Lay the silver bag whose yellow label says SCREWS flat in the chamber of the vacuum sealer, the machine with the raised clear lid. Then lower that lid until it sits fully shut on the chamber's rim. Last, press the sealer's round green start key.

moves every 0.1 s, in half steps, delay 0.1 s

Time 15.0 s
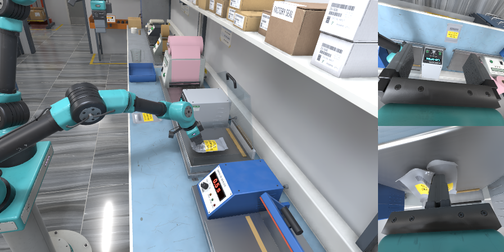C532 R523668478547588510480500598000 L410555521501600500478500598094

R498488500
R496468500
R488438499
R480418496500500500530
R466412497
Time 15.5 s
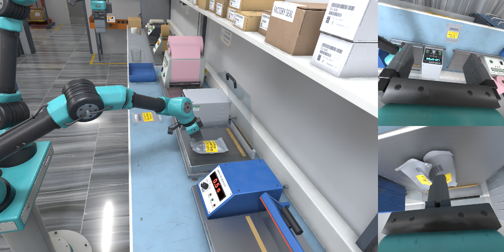C532 R521660478547588510480499598000 L410555521501600500478500598094

R456422496
R464444497
R476468498
R490488499
R498496498
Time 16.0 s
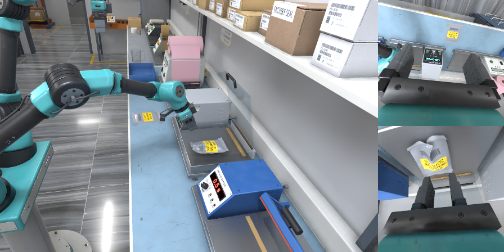C532 R513644477547588510480500598030 L410555521501600500478500598094

hold
R500500500
R500498500498498498496
R504488500491494493500
R508476501483488487500
R512464503476480478500
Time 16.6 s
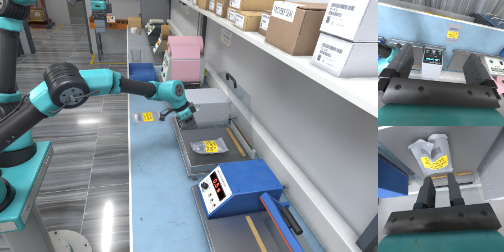C532 R513642477550586507477505597026 L410555521501600500478500598094

R516454501468474471500
R518450504464472471500
R518448504464472471500
R518448504465472469500
R518448504465472469500
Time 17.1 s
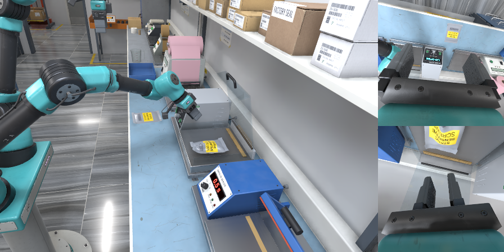C532 R517631478567574498462537585026 L410555521501600500478500598094

R518448504467472469500
R520446506465472469500
R520446506465472469500
R522442506465472469500
R526436504467472469500
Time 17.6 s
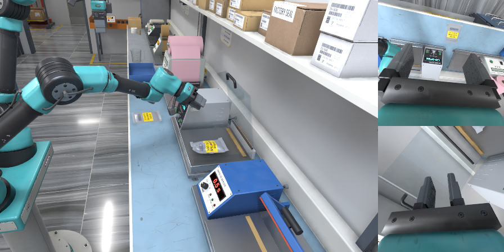C532 R523615479588548499459576551026 L410555521501600500478500598094

R527434508467472469500
R529430511465472469500
R533426511464472471500
R535428511468474473500
R537428511472476474500
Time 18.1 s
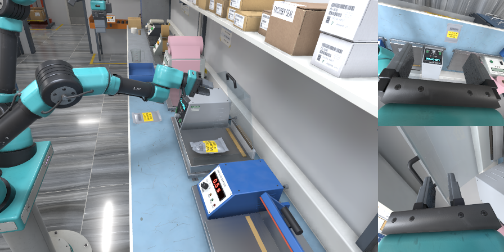C532 R530598481596526509473595517026 L410555521501600500478500598094

R529446509479482482500
R520464504489490489500
R508484503
R502496502498498498500
hold
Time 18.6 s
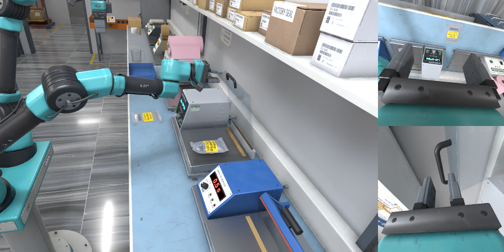C532 R537585483597514519486599498026 L410555521501600500478500598094

R500500500
R502500500
R508500501
R518502504
R534504507
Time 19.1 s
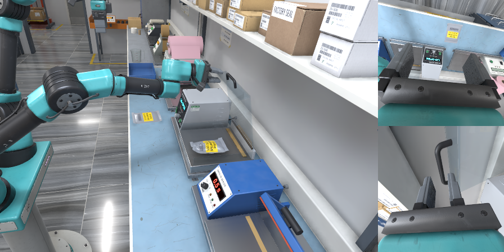C532 R538585483597514520486599497026 L410555521501600500478500598094

R547506512
R547508512
R539506509
R532504507
R522502506
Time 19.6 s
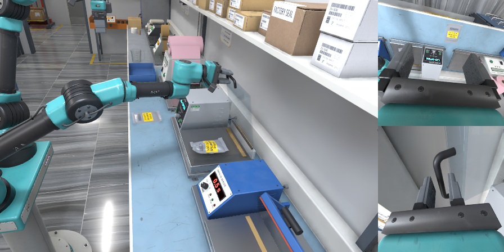C532 R549587486597514520486599497026 L410555521501600500478500598094

R510500503
hold
hold
R500500500500500500494
hold
hold
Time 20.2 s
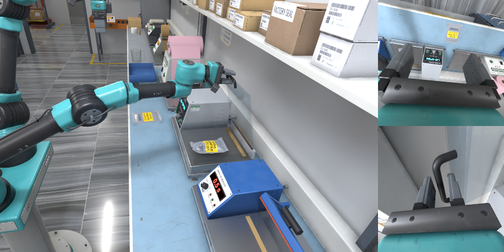C532 R551587486597514520486599497026 L410555521501600500478500598094

R500500500500500500494
hold
R500500500500500500495
hold
R500498500500500500497
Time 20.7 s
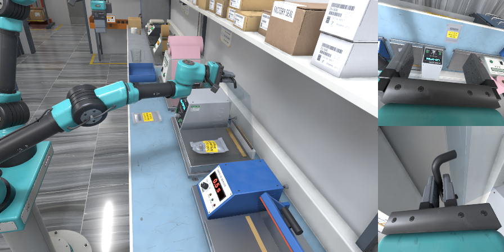C532 R551587486597514520486599497011 L410555521501600500478500598094

hold
R500498500498500498497
R500500500498500498497
R490504497498500500504
R476510496498502502500
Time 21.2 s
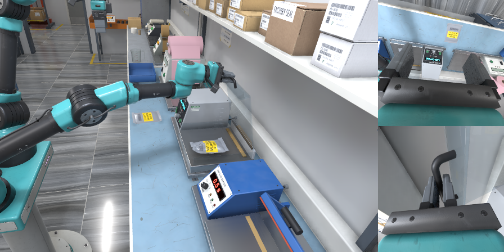C532 R551587486597514520486599498011 L410555521501600500478500598094

R453522490498504504500
R431536484496506504500
R415550481496506506500
R413560483495506508500
R415570483495506508500
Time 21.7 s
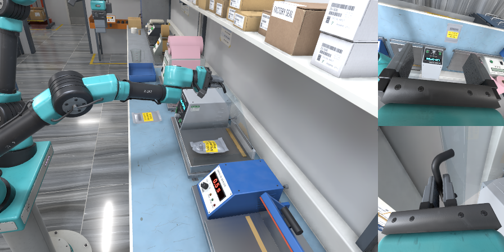C532 R537594483597515516485599498011 L410555521501600500478500598094

R421576485495506508500
R429582486495506510500
R435588488495506510500
R441594489495506510500
R447600491495506508500
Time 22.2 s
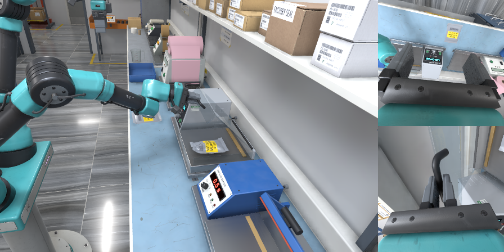C532 R516613478597520510480598497011 L410555521501600500478500598094

R457604492495506508500
R462606495497506510500
R472608496497506510500
R478610498497506508500
R486608499497506506500
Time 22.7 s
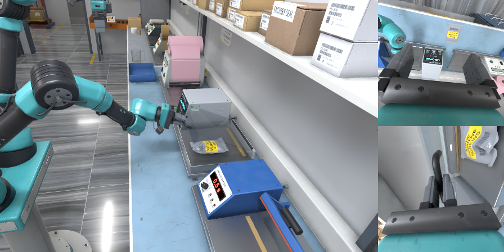C532 R503639476597525504475597495011 L410555521501600500478500598094

R494598501497506506500
R500580502499504506500
R502562502499502506500
R504544504
R504534504
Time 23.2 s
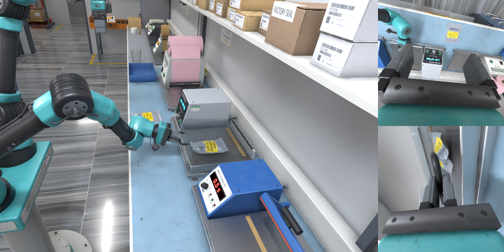C532 R500661475596528499472596494011 L410555521501600500478500598094

R506534504502502504500
R506538503
R506544503
R506550503
R506548504
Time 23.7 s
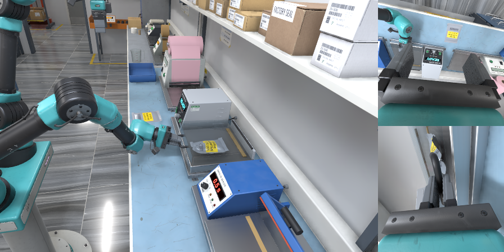C532 R500665475596526498474596494011 L410555521501600500478500598094

hold
hold
R506526503499500510513
R504518502
R504508502
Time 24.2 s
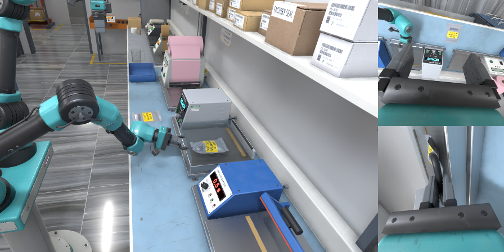C532 R500667475596527498473596494013 L410555521501600500478500598094

R502490502
R492488501502500502500
R478488502 L500500500
R455482508
R438476521500498500476
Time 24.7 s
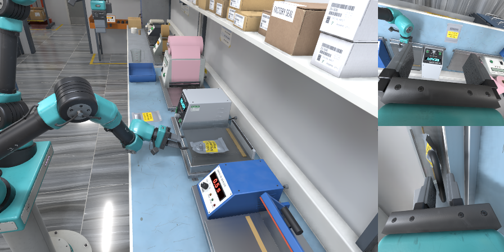C532 R498666476595530498470595494024 L410555521501600500478500598094

R443478551502492500500
R457486581504490500500
R468492598504488500500
R473496604504486502500
R481496603504486502500
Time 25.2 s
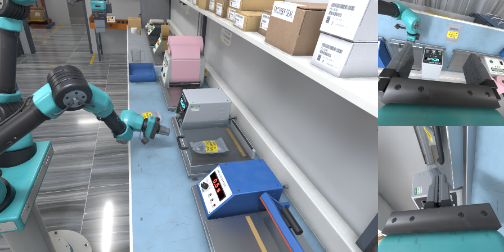C532 R485661492595530506470595494000 L410555521501600500478500598094

R485498603504486500500
R508504599504488500500
R533512585504490500500
R549516558
R556516531500496500500
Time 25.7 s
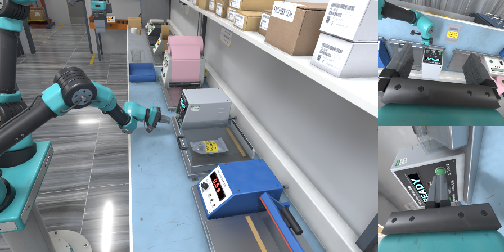C532 R487663520593531518470595494000 L410555521501600500478500598094

R545512512
R532508503
R522506502
R522504502
R518504504
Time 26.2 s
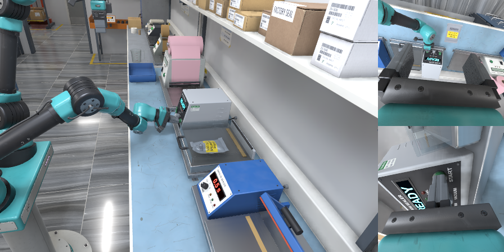C532 R496665523593531519470595494000 L410555521501600500478500598094

R516506503
R512504501
hold
hold
R500500500
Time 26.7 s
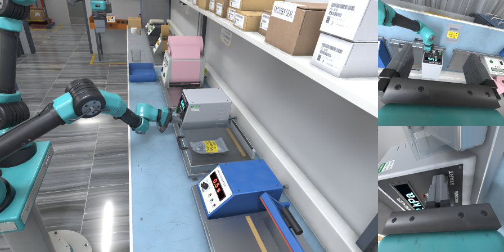C532 R498666523593531519470595494000 L410555521501600500478500598094

R486496497500500500540
R459486488500500500540
R437474483500500502540
R424458477499500506540
R422452475499500508540
